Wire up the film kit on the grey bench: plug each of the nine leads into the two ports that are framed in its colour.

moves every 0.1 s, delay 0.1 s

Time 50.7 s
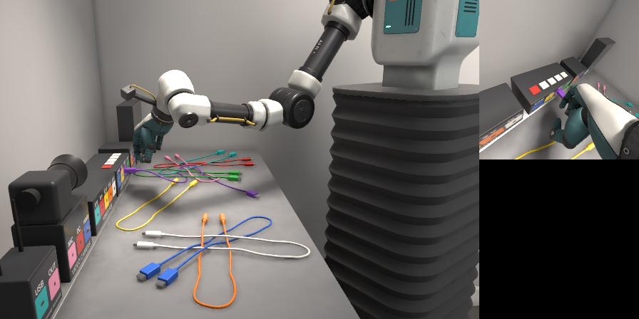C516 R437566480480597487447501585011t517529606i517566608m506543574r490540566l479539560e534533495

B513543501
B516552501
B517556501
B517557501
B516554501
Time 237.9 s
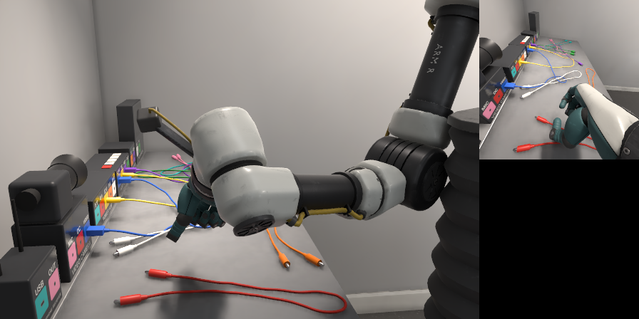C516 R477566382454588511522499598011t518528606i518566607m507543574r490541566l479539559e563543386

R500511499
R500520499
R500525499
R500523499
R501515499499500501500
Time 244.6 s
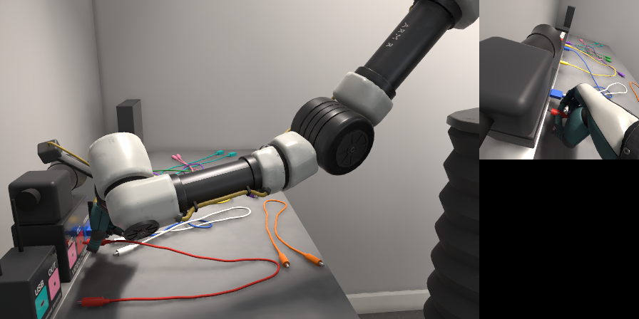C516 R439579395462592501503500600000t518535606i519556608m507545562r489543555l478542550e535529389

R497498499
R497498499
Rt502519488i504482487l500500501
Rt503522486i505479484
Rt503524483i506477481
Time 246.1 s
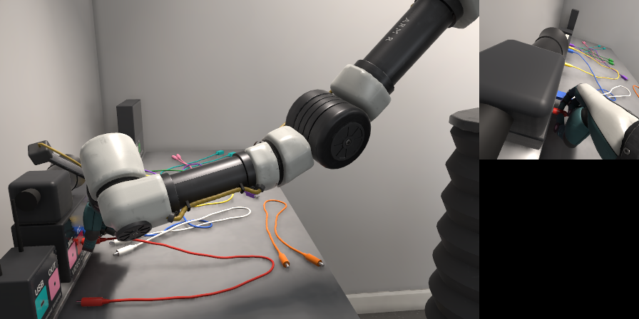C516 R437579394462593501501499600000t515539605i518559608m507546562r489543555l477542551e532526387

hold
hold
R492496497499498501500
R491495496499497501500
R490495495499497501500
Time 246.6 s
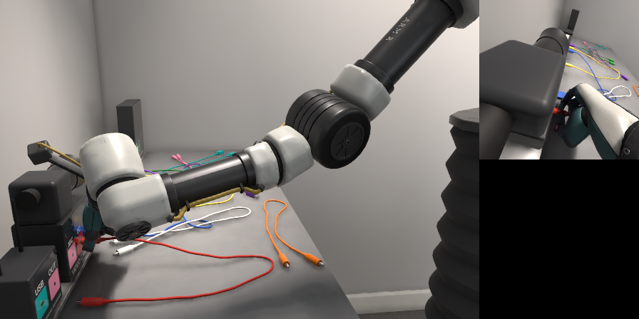C516 R436579394462592501500499600000t514540605i518560608m507546562r489543555l477542551e532526387

R490494495
hold
hold
R491494496499498502500
hold
Rt509526477i509466472
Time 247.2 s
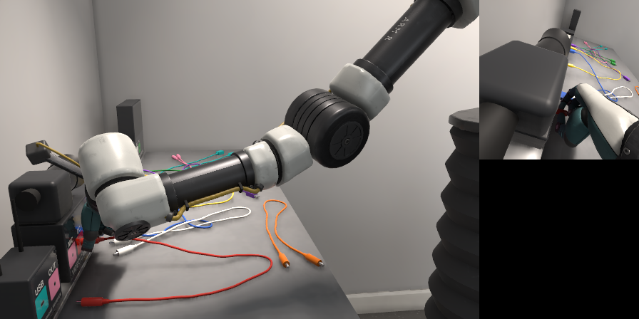C516 R436579394461592500499499600000t513541604i518561608m507546562r489543555l477542551e532526387

R493495496t508525479i508467474
R497496498499499500500t508522483i507469478
R500498500500500500500t508520485i507471480
R501498500t506514490i505477486m500499503r500499502l501499502
Rt504503498i502489495m500499506r501498506l502497505
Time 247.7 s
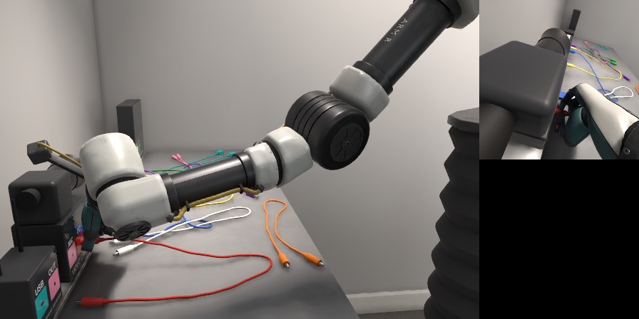C516 R436579394461592501500499600000t515539605i518559609m507545563r489543556l477542551e533527388

Rt503495501i500500499m500498509r500499506l501498505
R500498498t503495501i500502499m500500506r500498508
Rt503495501m499501504r500499505l500500502
R502499499i500501499m500500502l500500502
R507499501500497499500t500499500m500500502r500500502
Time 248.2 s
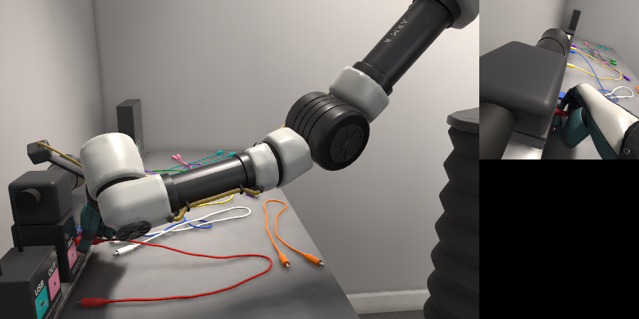C516 R436579394461592500499499600005t518533607i518562608m506544572r490540565l478540557e533527388

R513499504500495499500m500500502r500500501l500500502
R516500505500494500500m500500502
R516500505500494500500t500505500i500501501l501499502
R510499503500496500500t500505500l501499501
hold
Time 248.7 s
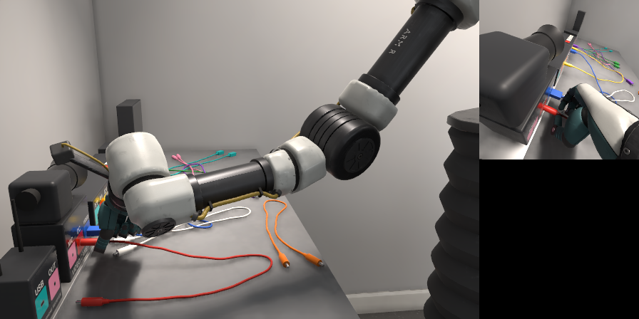C516 R442579396462592497490499599002t518536607i518561608m506544574r490540566l479539560e540533395

hold
hold
Rt500498499i500498499
Rt500502497i501494497m500500498r500500498l500500498
Rt501508494i502489494m500500497r500500497l501500497
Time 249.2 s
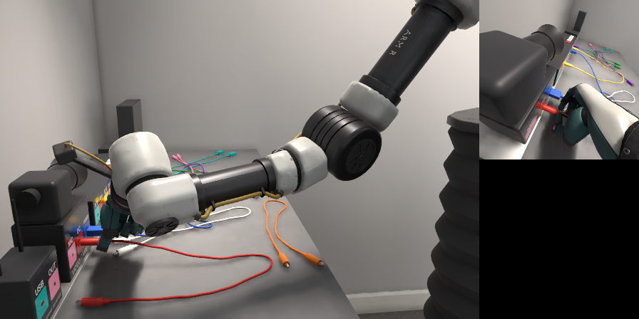C516 R442579396462592497490499599000t518537605i518560607m507544574r490540566l479539559e540533395

Rt501512494i502488494m500500497r500500497
Rm500500497r500500497l501501497
Ri502491496m500500497r500500497
Rt502511494i502489495m500500497l500500498
Rm500500497r500500497l500500498
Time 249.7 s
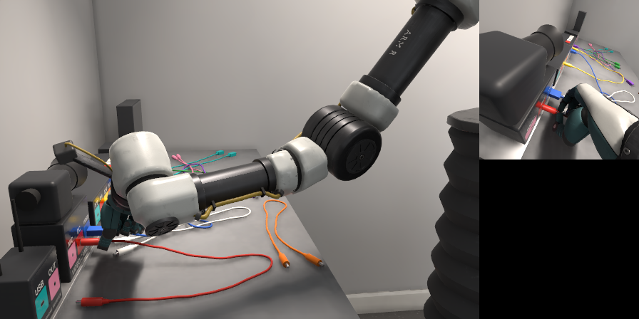C516 R442579396462592497490499599000t518540605i520557607m507544569r490540561l479540555e540533395

Rt501511494i501487492m500500497l500500498
Rm500500497r500501497l500501498
Rt502515491i502484489m500500497l500501498
R500498498t505524483i505477481m500501498
R499498496t506528476i507473475m500501498r500501499l500501499
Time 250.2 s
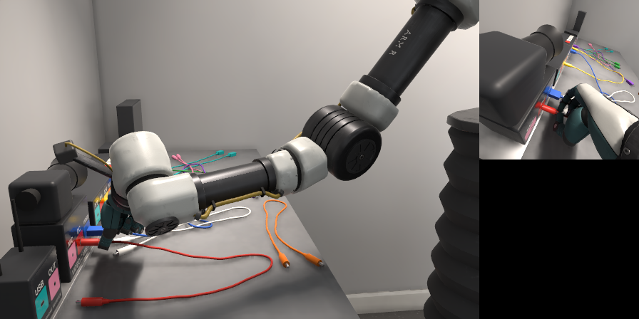C516 R442579395462592497490499599000t517541605i519556608m507544564r490541558l478541552e540533395

R497498496i508472473
R495497495t506528475i508471472r500501499l500501499
R493497495t506527476i508470472r499501499
R491497495
R490496495
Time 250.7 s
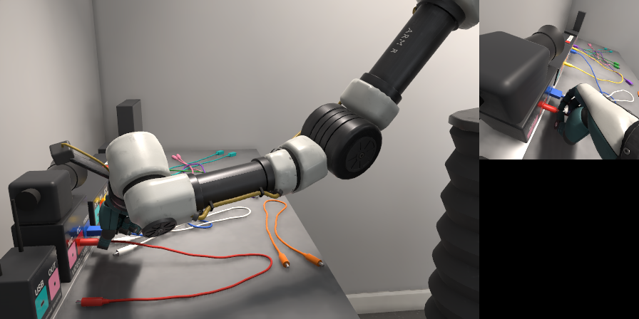C516 R442579395462593498491499600000t516545604i518560608m507545563r490542556l478542551e539532393

R489496496
R489496496
Rt507520483i508470476r500501499
hold
hold
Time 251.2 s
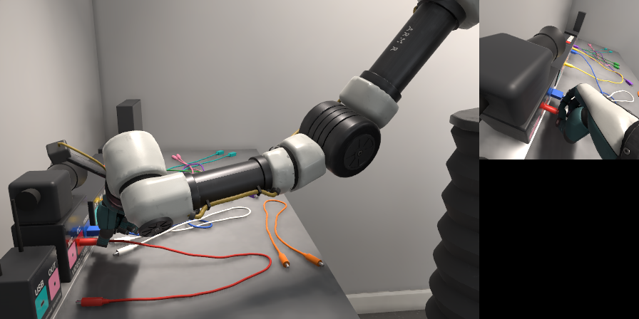C516 R441579395463593498491499600000t517549600i518558607m507545563r490543556l478542551e538532393

R495498497t506518486i507472479r500500501l500500501
R499498498t503505497i503483490m500499504r500498503
R500499498500500500500t501489504i500498499m500499509r500498505l501498505
R499498498t501483506i499505500m500500508r500498508l501497507
R499496497m500500506r500499507l501498506
R501493498t500488505i499507501m500499503l500499504
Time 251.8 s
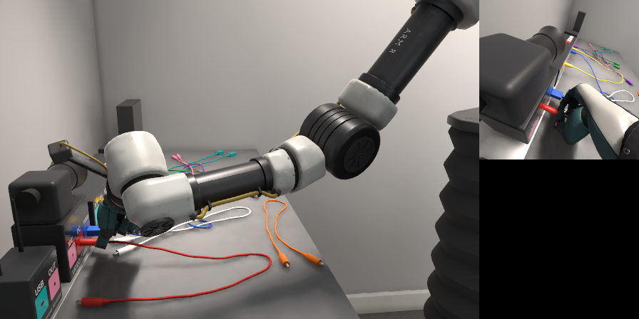C516 R441579395462593497491499600000t518538604i518559607m507544571r490540563l479539557e539532394

R505486498500499500500t500493501i499508501m500500502r500500502
R511481497i499505501
R522477489500496501500t500498499i500502500
R531477479499493503500i500499500
R540485469499491504500m500500501
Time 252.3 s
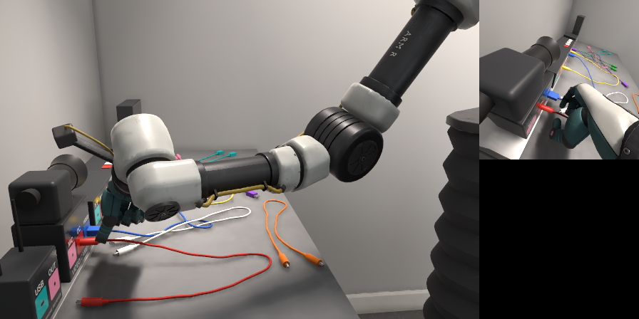C516 R447570391461592495486499599012t518528606i517567608m507544574r490540566l478539559e546537397

R544495463499489505500i500499500
R541511464498490505500
R533522470498491504500
R523525479499494502500
R513520488499496501500
